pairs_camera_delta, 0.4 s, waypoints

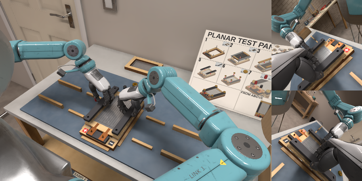R -24 82 720, -1 74 67, -89 -31 32, 20, tips 15 30 124, 20 65 125, 4 65 125. L -135 42 764, 0 75 66, -86 -34 38, 20, tips 16 -30 124, 21 -65 125, 4 -65 125. Base. Camera 614, 0 -74 -67

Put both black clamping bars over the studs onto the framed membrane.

R: position x=+0 y=+4 z=+4 grip=-15 thumb thumb_x=+1 thumb_y=+16 thumb_z=-5 index index_x=+0 index_y=-10 index_z=-3 middle middle_x=+0 middle_y=-6 middle_z=-2 | L: position x=+0 y=+4 z=+4 grip=-15 thumb thumb_x=+1 thumb_y=-14 thumb_z=-4 index index_x=-1 index_y=+9 index_z=-3 middle middle_x=+0 middle_y=+5 middle_z=-2
